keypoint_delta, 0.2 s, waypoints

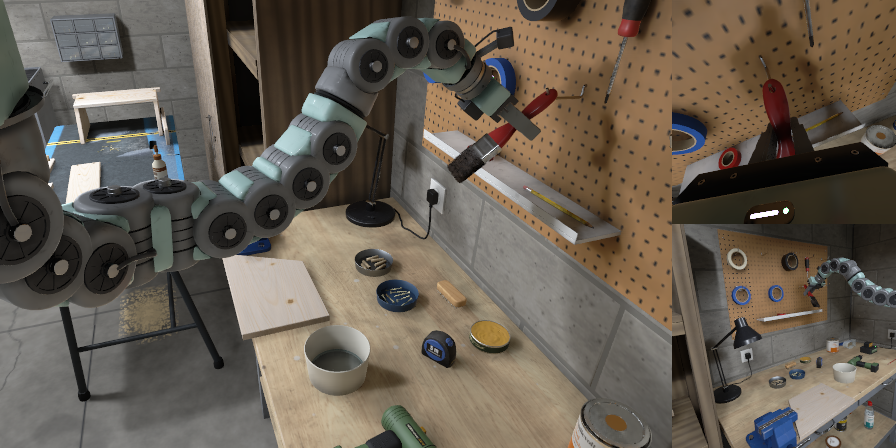R 340 297 856, 77 60 22, 18 13 -97, 24. Base. Camera 826, 0 50 87, 100 0 0

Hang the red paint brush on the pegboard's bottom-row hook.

R501517498519478483512471529 B500500500
